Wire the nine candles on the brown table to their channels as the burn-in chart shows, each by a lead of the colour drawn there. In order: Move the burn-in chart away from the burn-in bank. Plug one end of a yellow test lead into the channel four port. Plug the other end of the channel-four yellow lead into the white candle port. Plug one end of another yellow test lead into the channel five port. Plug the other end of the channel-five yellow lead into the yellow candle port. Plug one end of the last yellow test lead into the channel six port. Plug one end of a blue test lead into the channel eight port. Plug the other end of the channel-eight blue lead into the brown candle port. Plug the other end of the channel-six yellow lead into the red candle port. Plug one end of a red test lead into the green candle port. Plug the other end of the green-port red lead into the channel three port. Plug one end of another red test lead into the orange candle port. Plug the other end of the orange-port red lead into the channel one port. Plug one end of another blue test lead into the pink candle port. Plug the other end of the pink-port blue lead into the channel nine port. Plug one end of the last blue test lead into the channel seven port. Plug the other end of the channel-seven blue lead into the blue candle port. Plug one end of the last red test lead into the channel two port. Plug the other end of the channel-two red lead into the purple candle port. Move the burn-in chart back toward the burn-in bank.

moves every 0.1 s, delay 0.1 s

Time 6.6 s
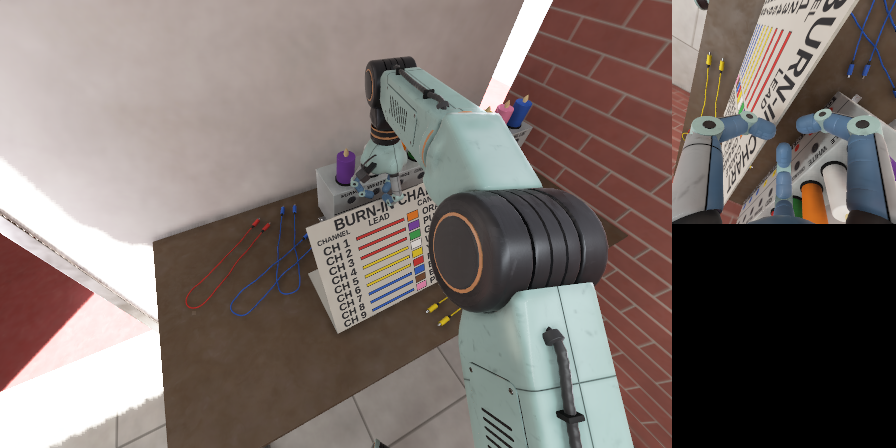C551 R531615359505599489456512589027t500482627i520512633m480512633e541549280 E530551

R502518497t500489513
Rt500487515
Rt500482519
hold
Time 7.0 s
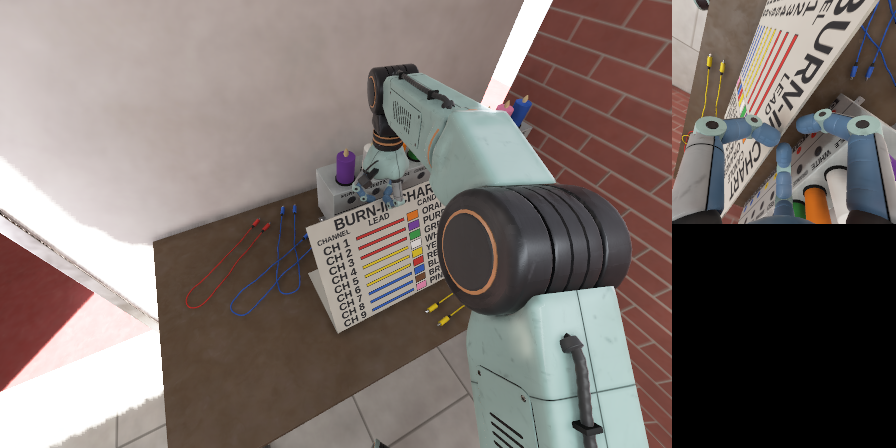C551 R532616358505599489456512589024t500486620i520512633m480512633e542547279 E530551

Rt500483515
R500500499t500508499i496498500m504498500
R503496493t500514495
R506494488t500513494i496498500m504498500
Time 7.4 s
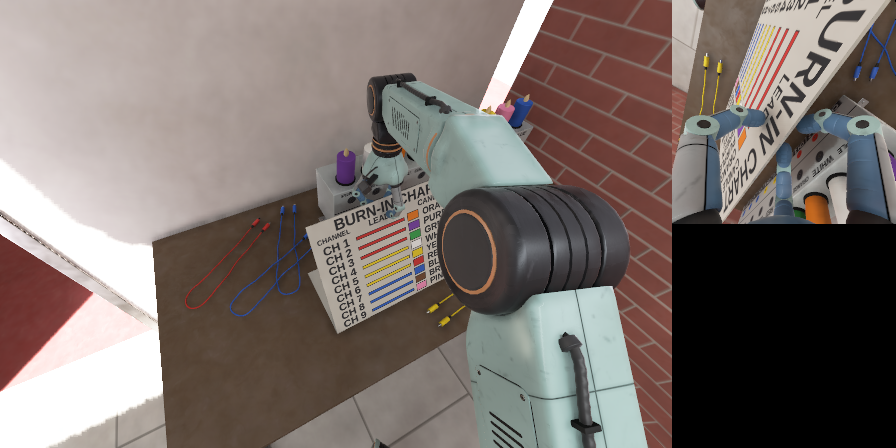C551 R532620357505599489456513589033t500471638i520511633m480511633e542547279 E530551

R508491484t500502497i496497500m504497500
R510489480i496497500m504497500
R512488476i495497500m505497500
R513488474i495497500m505497500
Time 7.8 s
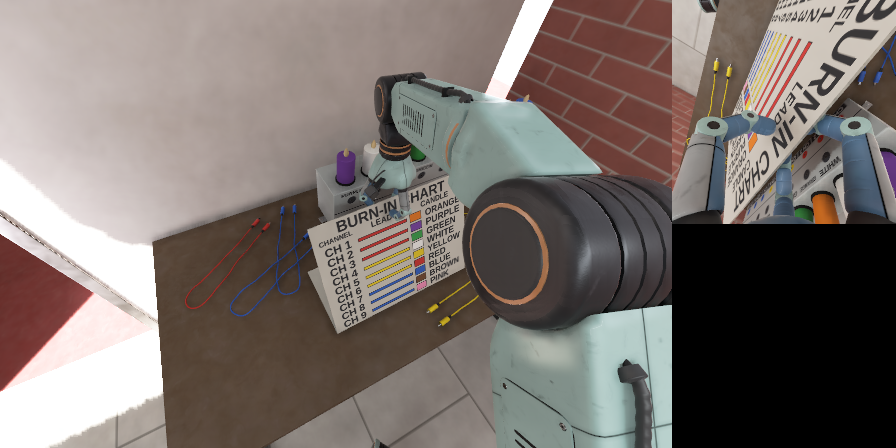C551 R535617350505599489456512589019t500481633i515508633m485508633e545539272 E530551

R513490474i495497500m505497500
R512492477i495497499m505497499
R509495482i495497499m505497499
R506497488i495497500m505497500
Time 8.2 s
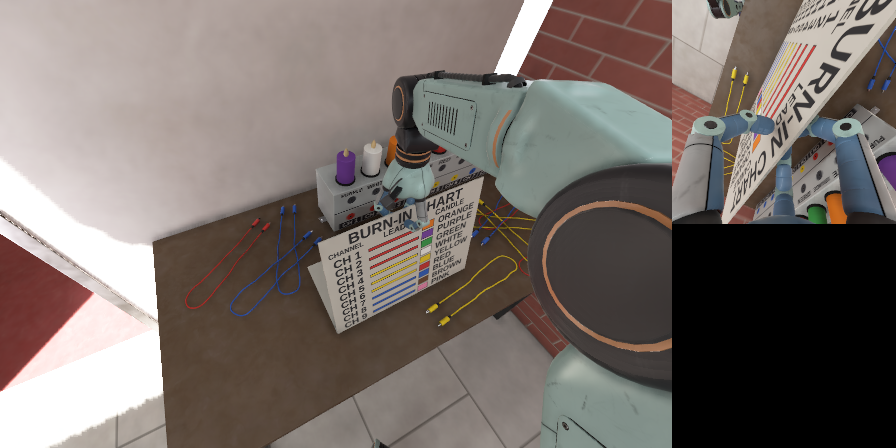C551 R541613339505599489456512589011t500480633i509505633m491505633e549528263 E530551

Rt500502499i499500499m501500499
R501499499t500505498i496498497m504498497
R500497500t500506500i497498499m503498499
R500493500t500505501
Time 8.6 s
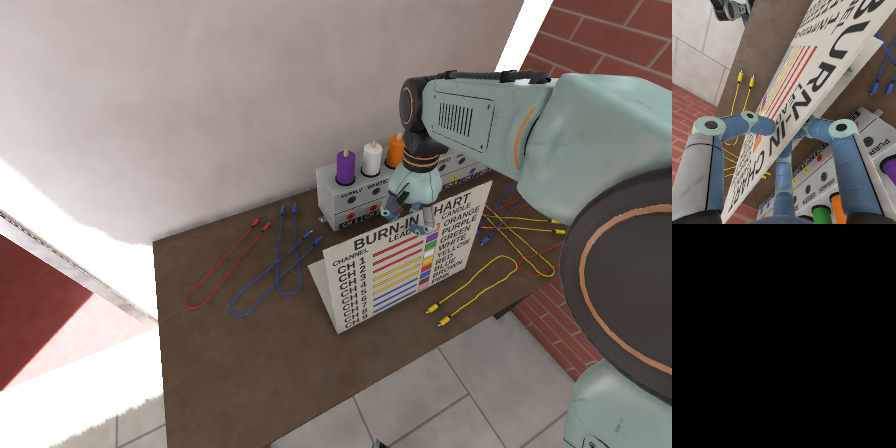C551 R542612336505599489456512589006t500482632i507504633m493504633e550526260 E530551

R499489500t500505501
R498484499t500501499i497499498m503499498
R494479496499500499500t500504496i492497494m508496494
R488477493t500507494i488494490m512494490
